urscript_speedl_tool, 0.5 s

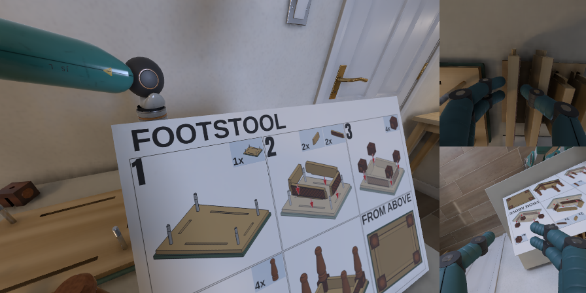R 303 -45 155, 1 100 0, -100 1 0, 51, tips 0 -35 145, 12 33 146, -12 33 146. L -145 251 316, 1 100 0, 94 -1 34, 22, tips 0 20 146, 12 -19 147, -12 -19 147. Base. Head 0 28. Camera 1067, 0 47 88, 100 0 0

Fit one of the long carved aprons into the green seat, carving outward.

speedl(in_tool([0.000, 0.000, 0.000, 0.00, 0.00, 0.00]), a=5) # right
rq_move(152) # right
set_thumb([0.000, 0.000, 0.000]) # right
set_index([0.000, 0.000, 0.000]) # right
set_middle([0.000, 0.000, 0.000]) # right
speedl(in_tool([0.000, 0.000, 0.000, 0.00, 0.00, 0.00]), a=5) # left
rq_move(255) # left
set_thumb([0.000, -0.011, 0.000]) # left
set_index([0.000, 0.018, 0.000]) # left
set_middle([0.000, 0.018, 0.000]) # left
set_base([0.000, 0.000, 0.000])
set_head([0.00, 0.00])
